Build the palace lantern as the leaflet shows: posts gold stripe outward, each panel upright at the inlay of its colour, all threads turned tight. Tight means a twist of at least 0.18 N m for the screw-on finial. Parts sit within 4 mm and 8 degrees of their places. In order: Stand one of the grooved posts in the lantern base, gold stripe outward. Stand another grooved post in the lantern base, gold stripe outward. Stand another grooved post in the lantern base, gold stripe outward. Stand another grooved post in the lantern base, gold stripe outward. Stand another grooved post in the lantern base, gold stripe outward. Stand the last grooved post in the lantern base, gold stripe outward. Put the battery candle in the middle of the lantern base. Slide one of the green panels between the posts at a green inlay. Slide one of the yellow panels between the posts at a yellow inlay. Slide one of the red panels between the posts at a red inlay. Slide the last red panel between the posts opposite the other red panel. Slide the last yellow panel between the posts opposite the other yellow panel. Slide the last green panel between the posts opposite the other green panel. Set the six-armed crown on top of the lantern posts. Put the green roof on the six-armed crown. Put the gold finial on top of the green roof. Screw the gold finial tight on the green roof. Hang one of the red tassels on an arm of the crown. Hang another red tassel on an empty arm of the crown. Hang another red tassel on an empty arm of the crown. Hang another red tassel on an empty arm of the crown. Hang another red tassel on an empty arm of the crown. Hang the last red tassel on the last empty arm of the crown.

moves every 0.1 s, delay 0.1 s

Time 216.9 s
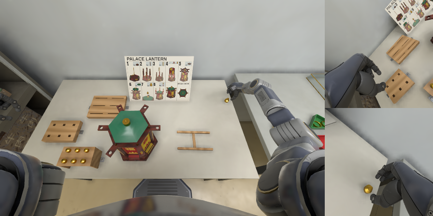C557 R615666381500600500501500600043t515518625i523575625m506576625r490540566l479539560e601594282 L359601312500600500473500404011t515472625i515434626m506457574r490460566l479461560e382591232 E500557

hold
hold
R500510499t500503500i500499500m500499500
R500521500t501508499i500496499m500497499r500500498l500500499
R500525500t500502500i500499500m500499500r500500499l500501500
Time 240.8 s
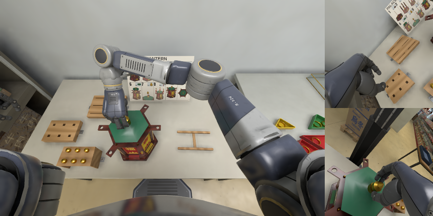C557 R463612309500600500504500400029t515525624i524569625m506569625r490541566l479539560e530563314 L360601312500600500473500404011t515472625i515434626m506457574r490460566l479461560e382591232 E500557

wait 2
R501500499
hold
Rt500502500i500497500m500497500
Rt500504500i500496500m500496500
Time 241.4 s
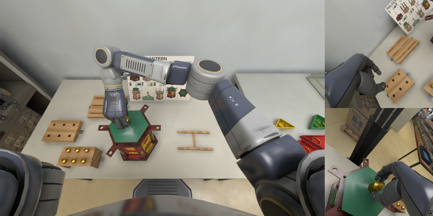C557 R463612310500600500504500400029t515525624i524568625m506569625r490541566l479539560e530563314 L360601312500600500473500404011t515472625i515434626m506457574r490460566l479461560e382591232 E500557

Ri500496500m500496500
R501499499501503500500t500504500i500496500m500496500
R500499498501507500500t500504499i500499499m500499499
R500500498500516500500t501510497i499496499m500496498r500500498l500500498
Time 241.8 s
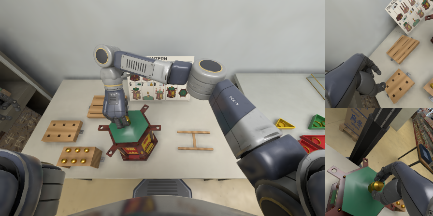C557 R462612310500600501499501400023t515527624i524565625m506565625r490541566l479539560e531564314 L360601312500600500473500404011t515472625i515434626m506457574r490460566l479461560e382591232 E500557

R501500499500527500500t502516495i499494498m500494497r500500497e526504506
R501499499500537500500l501500497
R501499498500544501500t502515496i499492498m500493498r500500497l501501497e545508505
R501499498500547501500r500500497
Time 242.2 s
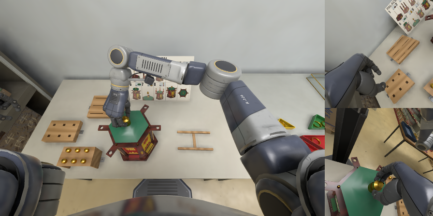C557 R462612310500600501448501414020t515529624i524565625m506564624r490541562l479539557e547566316 L360601312500600500473500404011t515472625i515434626m506457574r490460566l479461560e382591232 E500557

R501499498500547500500t501515496l500500498e543501500
R501499499500546500500r500500497l500500498
R501499499500545501500e530485499
R501499499500542501500t502516496r500501497l500501498
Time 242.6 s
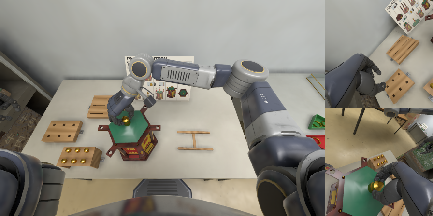C557 R462612310501600500405501468020t515529624i524564625m506564625r491540559l479540554e563564316 L359601312500600500473500404011t515472625i515434626m506457574r490460566l479461560e382591232 E500557

R500499499500539501500
R500499498500537500500e501490500
R500499498500538500500t503516495r499501498l500501498e495515500 Le499499501
R500499499500540501500e487531499
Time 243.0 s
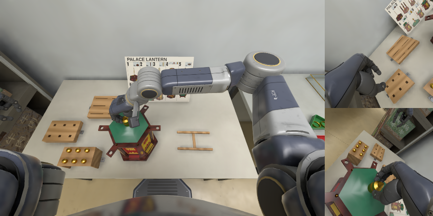C557 R462613309501600501403500526020t514529624i524564625m506564625r490542557l479541552e565562316 L359602312500600500473500404011t515472625i515434626m506457574r490460566l479461560e382592232 E500557

R500499499500543500500
R500499499500545500500
R500499499500540500500
R500499499500532500500
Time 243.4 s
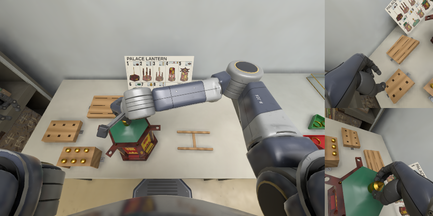C557 R462612309499600500437500578020t514529624i524564625m506564625r490542556l478541551e553567317 L359601312500600500473500404011t515472625i515434626m506457574r490460566l479461560e382591232 E500557

R500499499500519499500
R500499499500507499500
hold
hold
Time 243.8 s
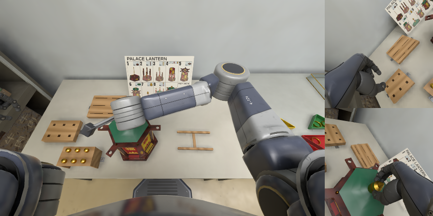C557 R462612309499600500451500587020t514529624i524564625m506564625r490542556l478541551e548568317 L359601312500600500473500404011t515472625i515434626m506457574r490460566l479461560e382591232 E500557

R500499499500499500500t504514496i499494498m499495498r500501500
R500499499500496500500t502506498i499498499m500498499
R501499499500490499500t500499500i500501500m500501500r500499500e509496501
R501499499500483499500t500498500i500502500m501502500r500499500
R501499499500474500500t499497500i500503500m500503500
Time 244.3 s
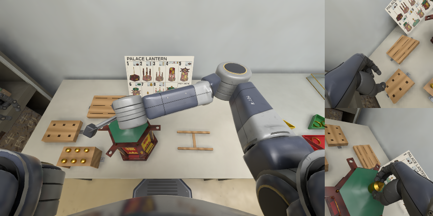C557 R462612309500600500441499581023t515527624i524565625m506565625r490542556l478541551e553567317 L359601312500600500473500404011t515472625i515434626m506457574r490460566l479461560e382591232 E500557

R501499499500467500500i500503500m500503500e529499499
R502499500500463500500e528490499
R502500500499460499500
R502500500499460500500i500501500r500500502l500499501
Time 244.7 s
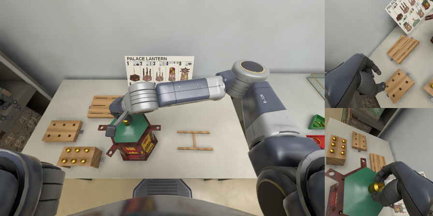C557 R462612309501600501409500542028t514525624i524568625m506568625r490541556l478541551e564565316 L360601312500600500473500404011t515472625i515434626m506457574r490460566l479461560e382591232 E500557

R501499500500461501500t501500500m500501500r500501504l500499503
R501500499500461501500r500499505l501497504
R501500499500459500500i500501500r500499503l501499505
R501500499500455500500r500497504e478510501
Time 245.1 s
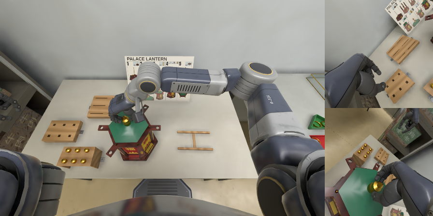C557 R462612310500600500401500483029t514525624i524568625m506569625r490541560l479539554e563569315 L359601312500600500473500404011t515472625i515434626m506457574r490460566l479461560e382591232 E500557

R501500499500452500500r500498503l500500503
R501500499500450500500r500499503
R501500498500448500500l500500502e451492501
R501499498500447500500r500501501e446481499
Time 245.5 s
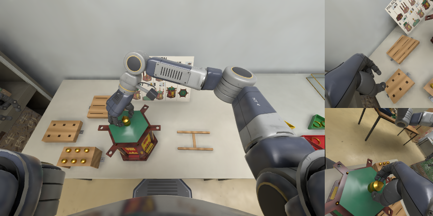C557 R462613310500600500439500421029t515525624i524569625m506569625r490539564l478539558e547570316 L359601312500600500473500404011t515472625i515434626m506457574r490460566l479461560e382591232 E500557

R501498499500452500500r500501501
R502499499501463500500r500501501
R502500499501476500500r500501501
R502500499501489499500
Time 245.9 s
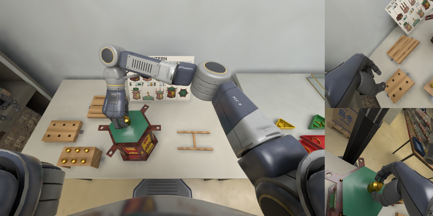C557 R462612309499600500498500400029t515525624i524569625m506569625r490540565l478539559e531565314 L360601312500600500473500404011t515472625i515434626m506457574r490460566l479461560e383591232 E500557

Rr500500501
hold
hold
Rt500504500i500496500m500496500
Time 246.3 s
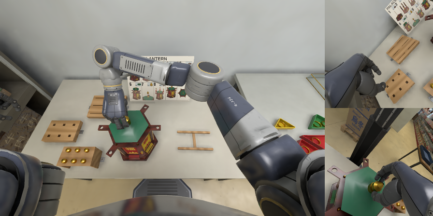C557 R462612309500600500504500400029t515525624i524569625m506569625r490540566l478539559e529564314 L360601312500600500473500404011t515472625i515434626m506457574r490460566l479461560e382591232 E500557

hold
R502499499500503501500m500496500e501497502
R502499500500507501500t500498500i500496500m500496500
R502500499500517500500t501505499i499499500m500498499r500500499
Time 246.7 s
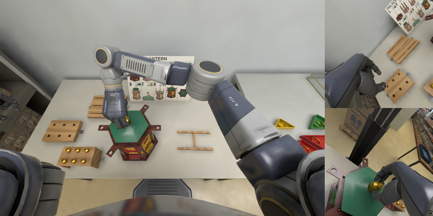C557 R462612310500600500499500400024t514527624i524566625m506565625r490540566l478539559e531564314 L360601312500600500473500404011t515472625i515434626m506457574r490460566l479461560e382591232 E500557

R502500499500529500500t502511497i499496499m500496498r500500497l501500498
R502500500500538500500t502517495i499494498m500494497e539509506
R502499500500544500500t502516496r500500497l501501497
R501499499500547500500i499492497m499492497r500500497e546504502
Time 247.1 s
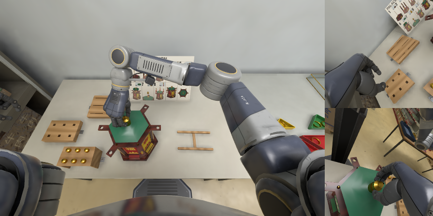C557 R463612310501600500447501415021t514529623i524565625m507565625r490540563l479540557e547568316 L360601312500600500473500404011t515472625i515434626m506457574r490460566l479461560e382591232 E500557

R501499499500548501500i498492498r500500497l500500498
R501499499501547501500r500500497l500500498e538494499
R501499499501545501500r500500497l500500498
R501498499500542501500
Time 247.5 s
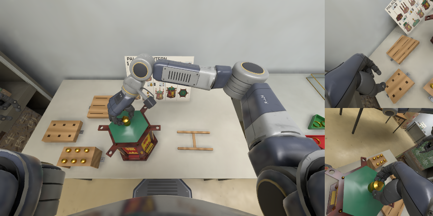C557 R462613310500600501405501470021t514529624i523565625m506564625r490540560l479540554e563565316 L359601312500600500473500404011t515472625i515434626m506457574r490460566l479461560e382591232 E500557

R501499499499539500500r500501497l500501498
R500499498499539500500e500506499
R500499498500541500500e491531497
R501499499500544500500m500494498r499501499l500501499
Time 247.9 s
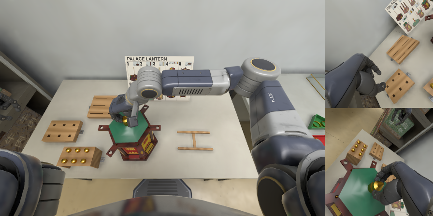C557 R462613310501600500405501530021t514529624i523565625m506564624r491541557l479541552e565568315 L359601312500600500473500404011t515472625i515434626m506457574r490460566l479461560e382591232 E500557

R501499499500546500500
R500499499501544500500
R500499499501537500500t502515496r500502499l500500499
R501499500501527500500
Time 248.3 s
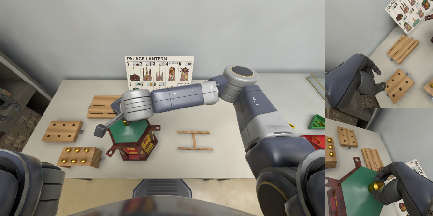C557 R462612310499600500445499583021t513529624i523564625m506564625r490542556l478542551e552571316 L359601312500600500473500404011t515472625i515434626m506457574r490460566l479461560e382591232 E500557

R501499500500514499500
hold
hold
R501499500500499500500t502510498i500496499m500496499
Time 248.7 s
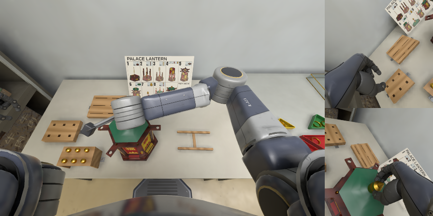C557 R462612310500600500451500587021t513528624i523564625m506564625r490543556l478542551e548571316 L360601312500600500473500404011t515472625i515434626m506457574r490460566l479461560e382591232 E500557

R501499499500496500500t500502500i500499500m500499500
R501499499500490500500t500499500i500501500m500501500
R501499499500483500500t500498500i500503500m500503500
R501499499500474500500t500498500i500503500m500503500e523497500
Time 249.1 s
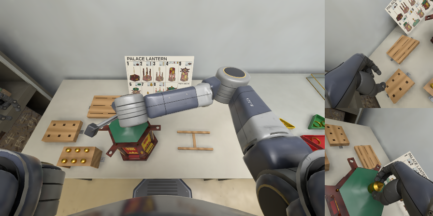C557 R462612310500600500438500579025t514526624i523566625m506565625r490543556l478542551e553571316 L360601312500600500473500404011t515472625i515434626m506457574r490460566l479461560e382591232 E500557

R502500499500467500500m500503500
R502500499500461500500e528485500
R501500499500457500500r500499501l500499501e524463503
R501499500500458500500t501499500i500501500m500501500r500499502e516466502
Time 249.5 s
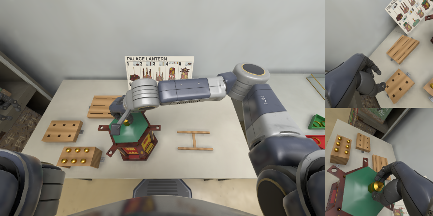C557 R462612309501600500405501532028t514525624i524568625m506568625r490543556l478542551e564563316 L359601312500600500473500404011t515472625i515434626m506457574r490460566l479461560e382591232 E500557

R501499500499461501500r500498506l501498505e507487500
R501499499499462501500m501501500r500499504l501499504
R502499499500460501500r500499507l501498504
R501499499500457500500l500499504
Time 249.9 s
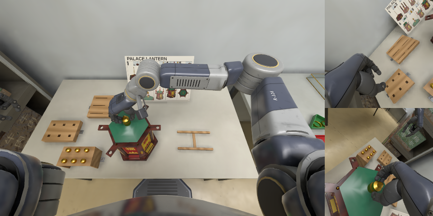C557 R462612310500600500404500473030t514524624i524569625m506569625r490541562l478539555e564563316 L359601312500600500473500404011t515472625i515434626m506457574r490460566l479461560e382591232 E500557

R501501499500454500500r500499504l500500504e469513501
R501500499500450500500r500500502
R501500498500448500500e450498500
R501500498500447500500
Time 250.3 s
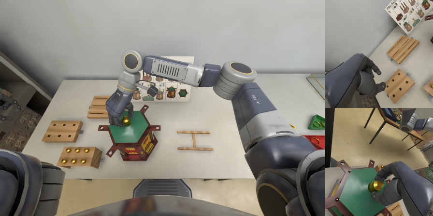C557 R462612310500600500447500415030t514524624i524569625m507569625r490540566l478539559e547567317 L359602312500600500473500404011t515472625i515434626m506457574r490460566l479461560e382591232 E500557

R501499499501452500500
R501499499501463500500e460490492
R502499499501476499500
R502499499501489499500
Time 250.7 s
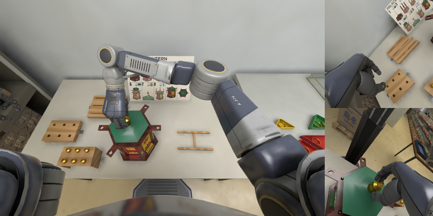C557 R463612310500600500501500400030t514524624i524569625m507569625r490541566l478539559e531564314 L360601312500600500473500404011t515472625i515434626m506457574r490460566l479461560e383591232 E500557

hold
hold
hold
R501500499t501506500i500495500m500496500
hold
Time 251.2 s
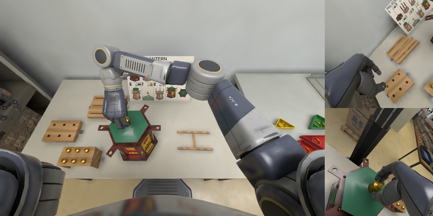C557 R462612310500600500504500400030t514524624i524569625m507569625r490541566l478539559e530563314 L360601312500600500473500404011t515472625i515434626m506457574r490460566l479461560e382591232 E500557

R502500499500503500500i500495500m500496500
R502500499500507500500t500503499i500499499m499500500
R501500499500517500500t501509498i499496499m500497499r500500498l501500499e517501504
R501500499500529500500t502516496i499493498m500494498r500500497l501500497
